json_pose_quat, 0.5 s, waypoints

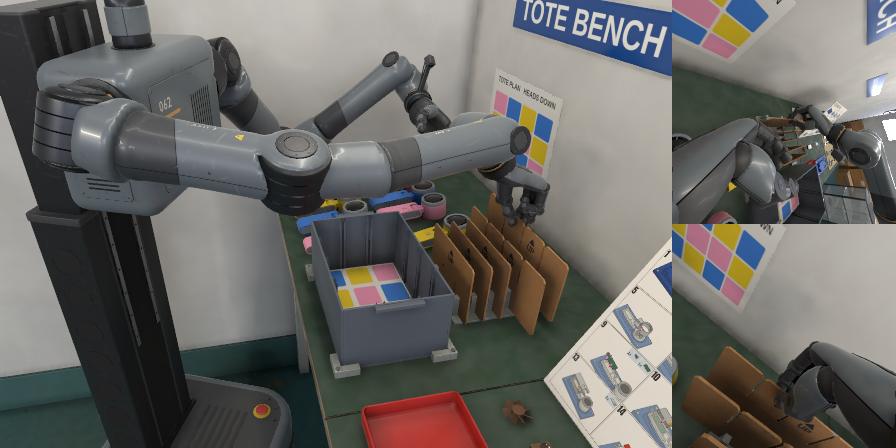R 713 129 926, 8 4 -100, 89 45 9, 0, tips 16 40 123, 24 53 124, 6 53 124, -13 40 62. L 532 277 1027, -15 -99 -3, -82 11 56, 24, tips 17 -27 124, 25 -67 125, 6 -67 125, -13 -40 66. Base. Camera 565 -767 1403, -19 84 -50, 98 22 -1
{"right": {"position": [0.713, 0.129, 0.926], "rotation": [0.025, 0.524, 0.850, 0.036], "gripper": 0.000, "thumb": [0.016, 0.040, 0.123], "index": [0.024, 0.053, 0.124], "middle": [0.006, 0.053, 0.124], "ring": [-0.013, 0.040, 0.062]}, "left": {"position": [0.532, 0.277, 1.027], "rotation": [0.639, 0.607, -0.382, 0.278], "gripper": 0.024, "thumb": [0.017, -0.027, 0.124], "index": [0.025, -0.067, 0.125], "middle": [0.006, -0.067, 0.125], "ring": [-0.013, -0.040, 0.066]}, "base": [0.000, 0.000, 0.000]}

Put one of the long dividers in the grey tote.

{"right": {"position": [0.676, 0.116, 1.034], "rotation": [0.053, 0.529, 0.843, 0.077], "thumb": [0.021, 0.069, 0.109], "index": [0.023, 0.039, 0.117], "middle": [0.006, 0.037, 0.115], "ring": [-0.013, 0.040, 0.059]}, "left": {"position": [0.531, 0.278, 1.027], "gripper": 0.023, "thumb": [0.017, -0.027, 0.123], "index": [0.025, -0.066, 0.125]}}
